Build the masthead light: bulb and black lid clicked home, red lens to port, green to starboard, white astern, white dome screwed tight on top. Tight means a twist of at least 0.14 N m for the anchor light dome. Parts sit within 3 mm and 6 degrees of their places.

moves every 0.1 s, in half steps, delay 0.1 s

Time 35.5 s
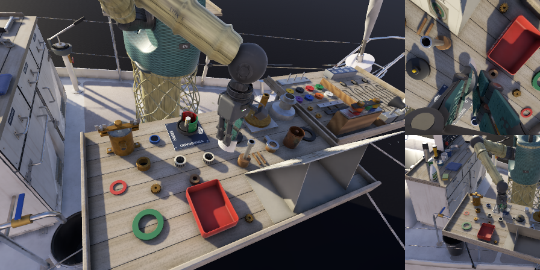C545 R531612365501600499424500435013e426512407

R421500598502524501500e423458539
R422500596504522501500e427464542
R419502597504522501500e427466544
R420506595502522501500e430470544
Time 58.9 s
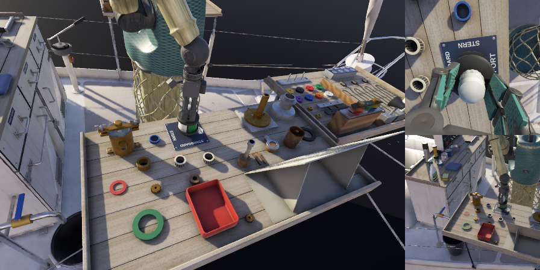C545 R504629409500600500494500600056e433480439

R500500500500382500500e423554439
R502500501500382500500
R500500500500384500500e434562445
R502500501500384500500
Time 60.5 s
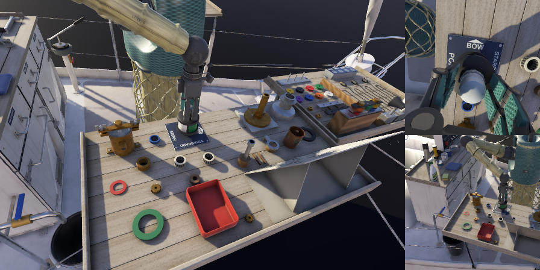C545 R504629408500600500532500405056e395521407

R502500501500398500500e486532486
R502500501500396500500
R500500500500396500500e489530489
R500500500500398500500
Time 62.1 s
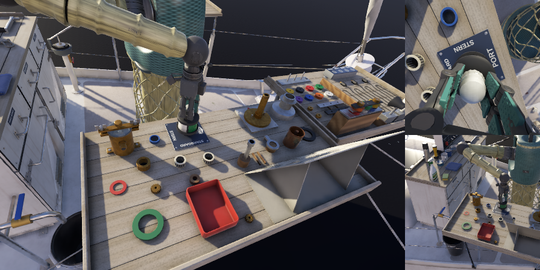C545 R504629409500600500531500595039e388539401

R500500500500528500500e501502498
R500502500500568500500
R500504500500594500500e506484505
R502504501500602500500
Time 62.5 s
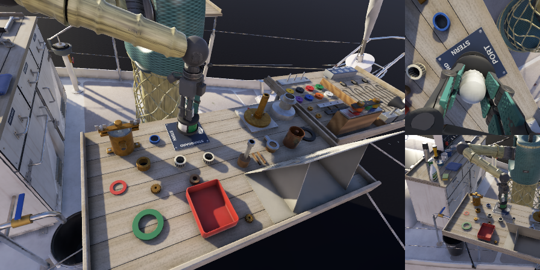C545 R504629408500600500554500584039e389538401

R500504500500604500500e508482506
R500504500500604500500
R500504500500604500500e508480506
R502504501500604500500
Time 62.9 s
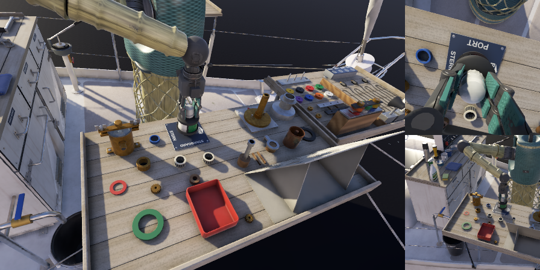C545 R504629408500600500597500522039e390533402

R500504500500604500500e509478507
R502504501500604500500
R500504500500602500500e511476509
R502504501500604500500
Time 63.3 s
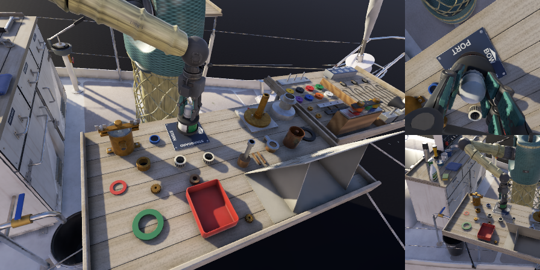C545 R504629408500600500585500448039e392528404

R502504501500604500500e514472511
R502506501500604500500
R500506500500602500500e516470512
R500506500500602500500
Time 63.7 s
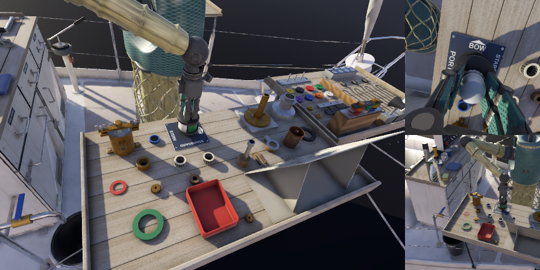C545 R504629408500600500523500403039e395521407

R502506501500604500500e520466516
R502506501500606500500e522466517
R502506501500606500500e525462520
R502506501500608500500e530458521
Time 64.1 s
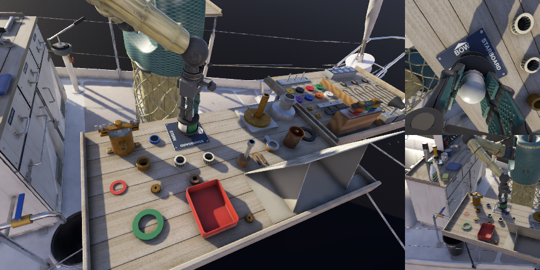C545 R504629409500600500448500415039e399514411

R500506500500610500500e533456523
R500506500500610500500e537452527
R500506500500612500500e544450532
R502506501500612500500e547450534
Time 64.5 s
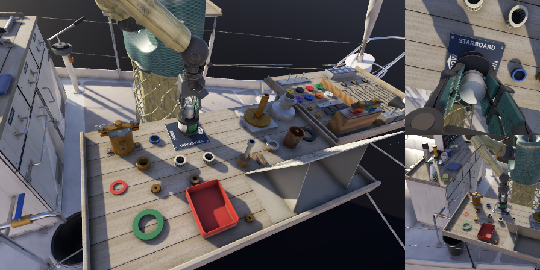C545 R504629408501600500402501481039e405504416

R502506501500614500500
R500506500500616500500e559444544
R502506501502618501500
R500506500502618501500e573446552
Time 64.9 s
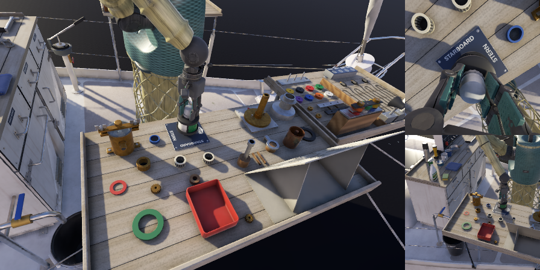C545 R504629408501600500422501562039e416492425

R500506500499616502500e578450553
R500506500500598503500
R500506500502578501500
R500506500499566502500
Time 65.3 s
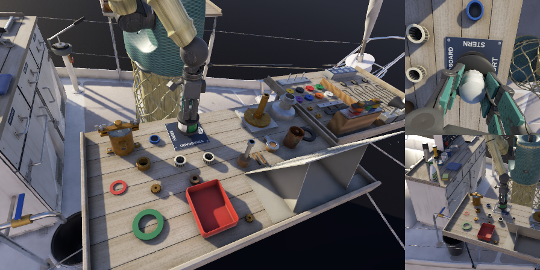C545 R504629408501600500493500600039e430482436

R502506501500558503500e565474543
R502504501502532501500
hold
R500504500500502500500
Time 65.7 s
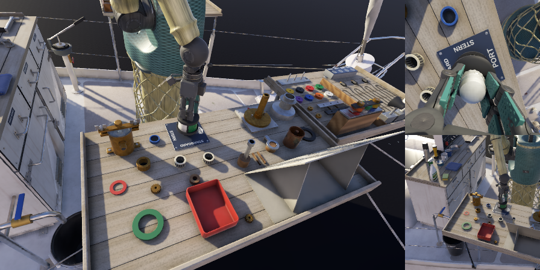C545 R504629408500600500532500595039e440477444

hold
hold
R502504501500498500517
hold
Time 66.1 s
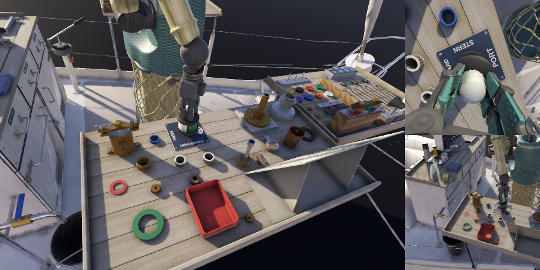C545 R504629408500600500533500594039e440476444

hold
hold
R500500500500484500500
R500498500500440500500
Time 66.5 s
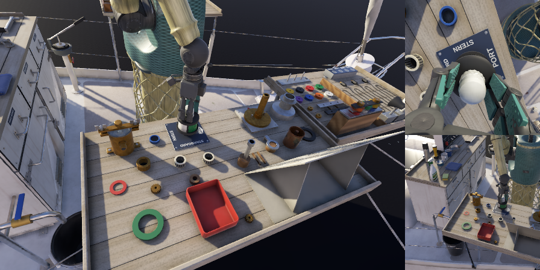C545 R504630408500600500532500595056e441477444

R500496500500400500500e431530451
R498498499500386500500e419542439
R498500499500382500500
R500500500500382500500e425554441
